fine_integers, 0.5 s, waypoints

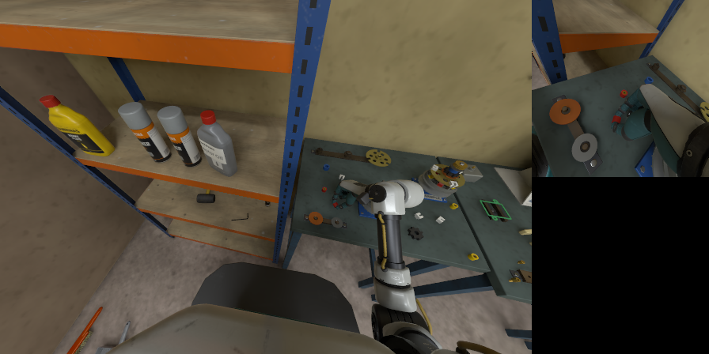R 443 -198 22, -13 24 -96, 89 45 -1, 4, tips 15 31 125, 16 57 126, 7 43 74, -10 40 66, -21 39 59. Base. Head 9 51. Camera 80 8 604, 60 10 -79, 15 -99 -1
44254,-19760,2224,-15180,-24730,-1990,394,1486,3100,12454,1581,5671,12642,653,4318,7410,-981,4011,6606,-2116,3882,5947,0,0,0,1539,8847

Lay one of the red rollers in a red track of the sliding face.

44536,-20140,4070,-15079,-24831,-2053,0,1602,4281,12027,1781,4471,12142,656,4329,6850,-974,4004,6050,-2015,3938,5479,-1,-9,1,1539,8847
